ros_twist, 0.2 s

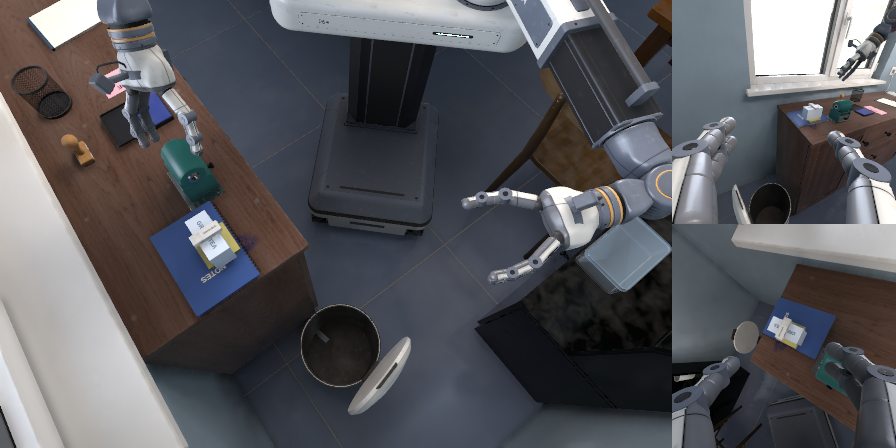R 561 -352 1061, 51 15 -85, -24 -92 -31, 94, tips 0 -58 146, 12 53 147, -12 53 147. L 654 170 1058, 33 -92 -21, -94 -34 1, 103, tips 0 59 150, 12 -61 150, -12 -61 150. Camera 893 -18 1633, -37 -6 -93, -15 99 -1

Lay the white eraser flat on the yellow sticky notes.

right_twist: {linear: {x: 0.083, y: 0.032, z: -0.067}, angular: {x: -0.04, y: 0.49, z: -0.39}}
right_gripper: {position: 0.078}
right_thumb: {thumb_x: 0.000, thumb_y: 0.025, thumb_z: 0.000}
right_index: {index_x: 0.000, index_y: -0.034, index_z: -0.001}
right_middle: {middle_x: 0.000, middle_y: -0.034, middle_z: -0.001}
left_twist: {linear: {x: 0.066, y: -0.182, z: -0.043}, angular: {x: 0.35, y: 0.27, z: 0.34}}
left_gripper: {position: 0.111}
left_thumb: {thumb_x: 0.000, thumb_y: 0.007, thumb_z: -0.008}
left_index: {index_x: 0.000, index_y: -0.012, index_z: -0.006}
left_middle: {middle_x: 0.000, middle_y: -0.012, middle_z: -0.006}
